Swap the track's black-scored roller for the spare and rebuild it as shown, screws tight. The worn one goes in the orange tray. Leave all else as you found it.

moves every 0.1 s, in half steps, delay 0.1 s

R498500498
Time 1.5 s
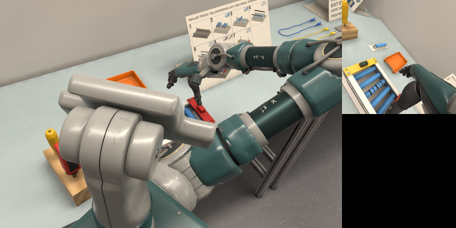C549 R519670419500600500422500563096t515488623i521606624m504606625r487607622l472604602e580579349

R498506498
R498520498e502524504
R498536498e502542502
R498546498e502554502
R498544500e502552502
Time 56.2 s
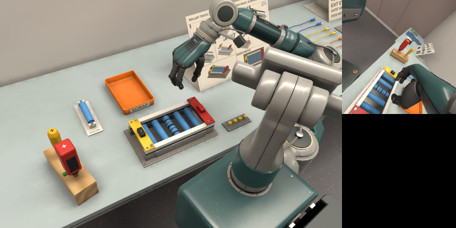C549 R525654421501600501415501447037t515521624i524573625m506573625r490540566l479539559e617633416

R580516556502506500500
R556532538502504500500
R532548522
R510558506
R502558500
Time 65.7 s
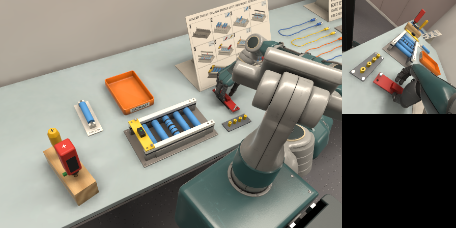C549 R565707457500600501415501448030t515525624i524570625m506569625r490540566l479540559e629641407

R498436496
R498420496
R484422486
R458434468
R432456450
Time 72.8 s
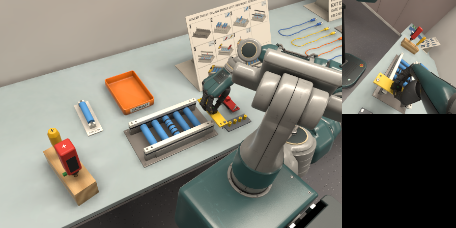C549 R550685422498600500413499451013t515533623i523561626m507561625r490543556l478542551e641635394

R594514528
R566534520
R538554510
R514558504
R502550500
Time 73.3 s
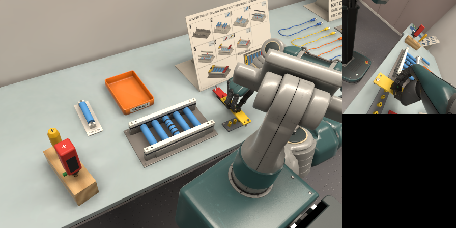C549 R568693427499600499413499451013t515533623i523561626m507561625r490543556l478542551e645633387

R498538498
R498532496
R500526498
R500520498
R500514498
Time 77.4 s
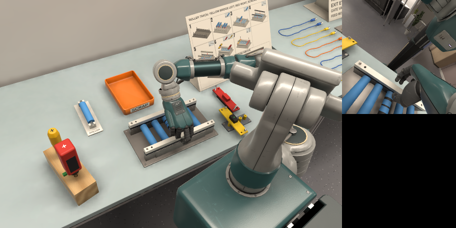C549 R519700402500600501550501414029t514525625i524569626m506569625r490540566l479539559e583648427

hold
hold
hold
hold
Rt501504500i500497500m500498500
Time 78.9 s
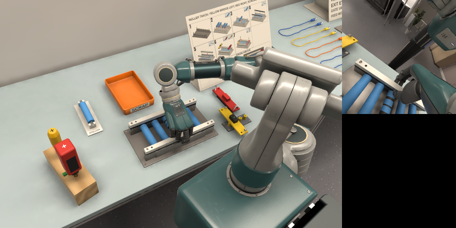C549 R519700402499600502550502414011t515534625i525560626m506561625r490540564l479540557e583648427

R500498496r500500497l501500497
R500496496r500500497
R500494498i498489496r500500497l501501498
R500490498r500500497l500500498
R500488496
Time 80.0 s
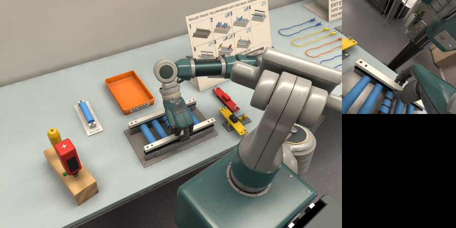C549 R519698402499600502550502414011t515534625i524560626m506560625r490542557l478541552e583647428

R500496496r499501499l500501499
R500492498
R500488498
R500488498
R500486496
R498486496
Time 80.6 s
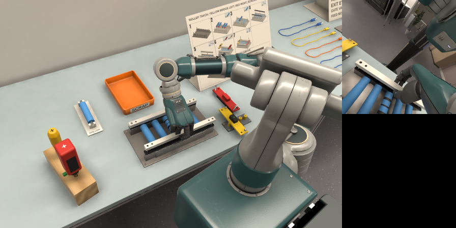C549 R519695403500600502550502414011t515534625i524560626m506560625r490543556l478542551e583646428

R498490496
hold
R500498498
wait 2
R510494480
R520488462500502498500
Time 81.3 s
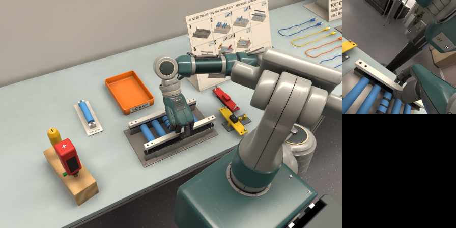C549 R520694402500600502550502414011t515534625i524560626m506560625r490543556l478542551e583646428

R532494440
R536506432502502498500e528500496
R528526448
R512538472
R502546492
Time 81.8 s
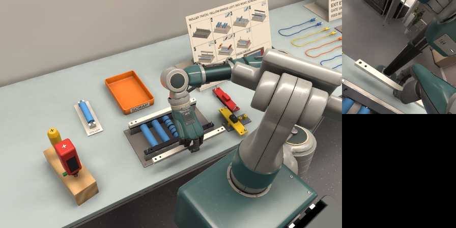C549 R527697390501600503549502413011t515534625i524560626m506560625r490543556l478542551e588647427

R500546496
R500546498
R500546496
R500542498
R500536498t501514496i499492497m500494497
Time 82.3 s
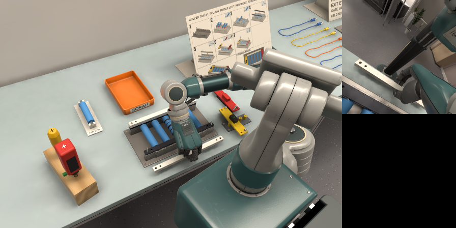C549 R526709390501600502549502413011t515534625i524560626m506560625r490543556l478542551e588653426

R500522498t500505499i500497499m500498499
Rt500499500i500501500m500501500
Rt500499500i500502500m500501500
Rt500499500i499502500m500502500
Rt500498500i500502500m500502500
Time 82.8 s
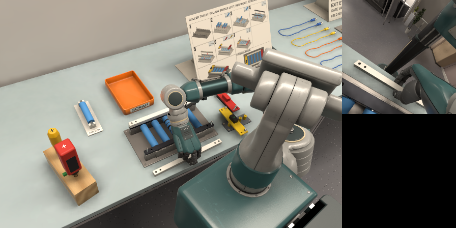C549 R526712390501600502549502413015t515532625i524562626m506562625r490543556l478542551e588654426

Rt500495500i500506500m500505500r500499501l500499501
Rt500495500r500497503
Rr500498506l501498505
Rl501499503
Rl501499506
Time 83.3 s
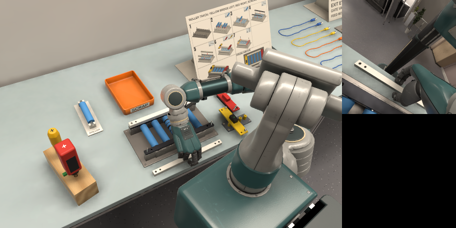C549 R526712390500600502549502413026t514527625i524568626m506567626r490540561l478540555e588654426

Rr500500502
Rr500500502l500499504
Rr500500502
Rr500500502
Rr500500502
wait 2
R500476496t501498500i500502500m500502500
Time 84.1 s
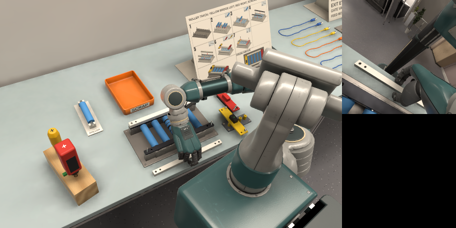C549 R527712390501600502549502413026t514526625i524568626m506567626r490540566l478539560e588654426

R500452496e504474504
R500430498m500502500e506462506
R496424500
R482428512
R464442528498500500500
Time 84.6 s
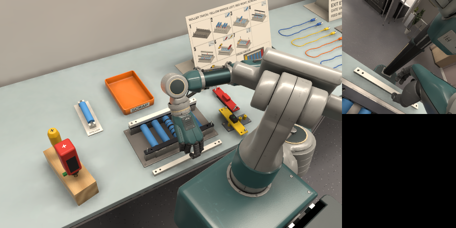C549 R526697390500600503549502413030t515525625i524570626m506569626r490540566l478539560e587647427

R444474544
R438504548498498500500
R454532534
R480546514
R498550500e498516498
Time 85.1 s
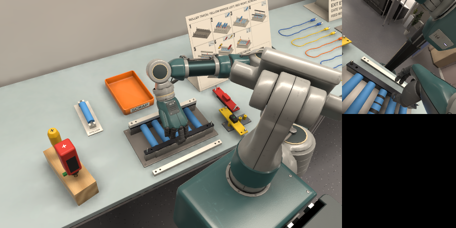C549 R514698400501600501550501413030t515524625i524570626m506569626r490540566l478539560e578648428

R502542496
R500526496
hold
hold
hold
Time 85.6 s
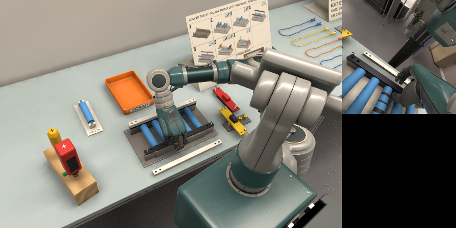C549 R514704399500600501550501413030t515524625i524570626m506569626r490540566l478539560e578650428

Rt500507500i500493500m500494500
hold
Rt500507499i499492499m500494499
Rt500506499i499492499m500494499
Rt500501500i500497500m500495500
Rt500501499i500498499m500501500
Rt501510497i499495498m500498498r500500499l501501499
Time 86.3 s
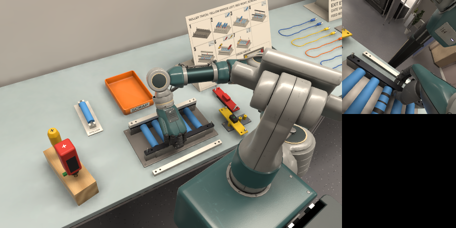C549 R515704399500600501550501413016t515531625i524561626m506562626r490540566l478539560e578650428

Rt502519494i498491497m500494497r500500497l501500497
Rt502523492i498488496m499490496l501500497
Ri498487495r500500497l501500497
Rr500500497l501501497
R498500498504500496500i498490496
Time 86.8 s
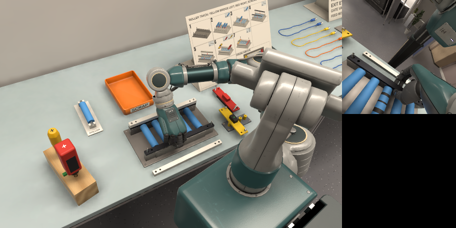C549 R515704400500600501550501413011t515533624i524559625m506559624r490540562l479539556e578650428

R498498498504500494500t502522491r500500497l500500498
R498494496506500492500l500500498
R498490496504500494500i498489497r500501497l500500498
R498486496
R500484496t502521492i498488496m500491496l500501499
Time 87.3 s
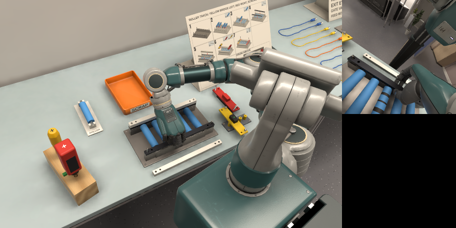C549 R514703400505600504550501413011t515535624i523560626m506560625r490540558l479540552e575649428

hold
Rr500501499l500501499
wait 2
R500496496502500498500r500501499l500501499
R500492496
R500488496502500498500
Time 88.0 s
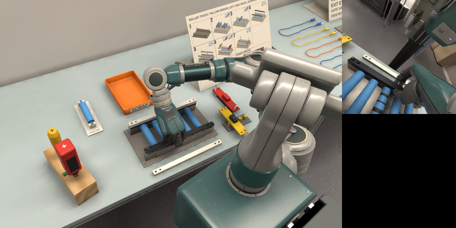C549 R514701400506600505550501413011t515534624i523559625m506560624r490542556l478542551e575649428

R500486496502500498500
R500486496
R500486496
R500484498
R500484498
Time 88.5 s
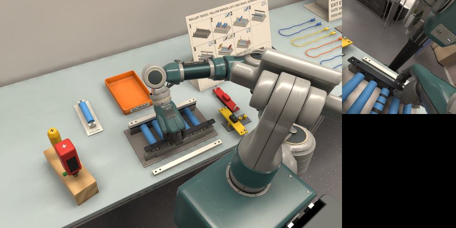C549 R514698400507600506550502413011t515534624i523559625m506560624r490542556l478542551e574647428

hold
hold
hold
R500496496
R500492496
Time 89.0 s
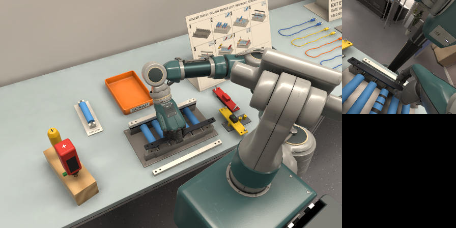C549 R515696400507600506550502413011t515534624i523560625m506560624r490542556l478542551e574647428

R500488498
R500486498
R498486498
R498486496
hold
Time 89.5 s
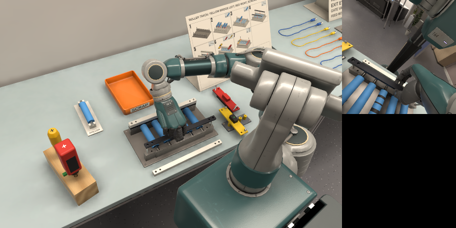C549 R514693400507600506550502413011t515534624i523560625m506560624r490542556l478542551e574646428

hold
R500498498
hold
hold
R508494484
R518490466500498498500
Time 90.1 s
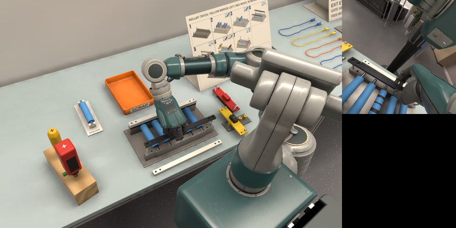C549 R515693399507600506550502413011t515534624i523560625m506560624r490542556l478542551e575645428

R530492444502498498500e516494500
R534502432e520496500
R528526446
R516546468500500498500
R506550488
